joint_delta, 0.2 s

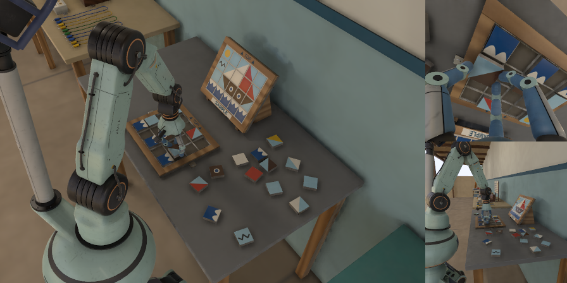R joints -12 15 129 -4 27 -55, 344 77 58, 2 0 -100, 33 94 0, 37, tips 0 -53 147, 12 7 147, -12 7 147. Torso joints 270. Base. Camera -298 -577 1074, 54 40 -74, 60 -80 1

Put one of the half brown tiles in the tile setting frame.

R496517494486487517485t500508500i497495498m503495498 B500500500
